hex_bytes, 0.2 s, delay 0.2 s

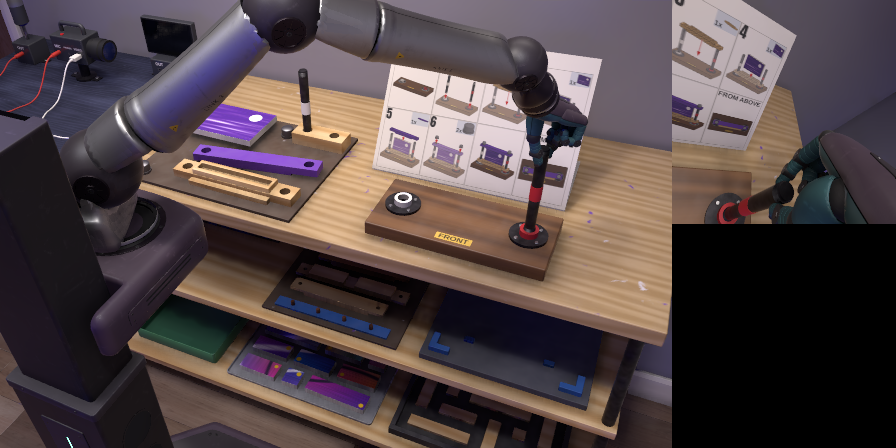R 324 633 950, 0 100 0, 81 0 58, 7, tips 12 32 124, 17 62 125, 6 45 69, -10 42 62, -21 40 56. Base. Camera 847, -3 63 78, 100 4 0

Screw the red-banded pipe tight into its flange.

800800800800800800DDC80B7C580A7FB83C800800800800800800800800800800800800800
